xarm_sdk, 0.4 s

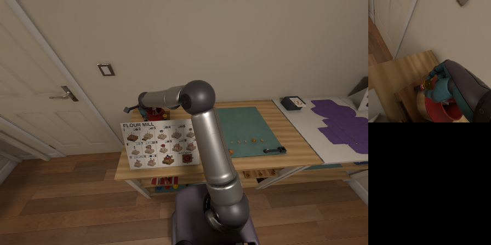R 604 371 159, -1 0 -100, 86 51 -1, 11, tips 11 29 125, 19 65 126, 6 45 69, -10 42 62, -22 41 56. Base. Camera 20 150 758, 65 -5 -76, -8 -100 0
arm.set_servo_cartesian([603.7, 371.1, 159.3, -179.6, -0.3, 120.7])
arm.set_gripper_position(99)
arm.move_thumb(11.2, 28.9, 124.7)
arm.move_index(18.8, 65.3, 125.6)
arm.move_middle(6.4, 45.0, 69.3)
arm.move_ring(-10.2, 41.6, 61.6)
arm.move_little(-21.5, 40.8, 55.6)
base.move(0.0, 0.0, 0.0)

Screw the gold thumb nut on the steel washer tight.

arm.set_servo_cartesian([603.4, 370.9, 159.6, -179.6, -0.3, 120.6])
arm.set_gripper_position(144)
arm.move_thumb(15.9, 24.9, 124.7)
arm.move_index(14.4, 69.9, 125.5)
arm.move_middle(6.4, 44.9, 68.4)
arm.move_ring(-10.3, 41.5, 60.9)
arm.move_little(-21.5, 40.8, 55.2)
base.move(0.0, -0.1, 0.0)
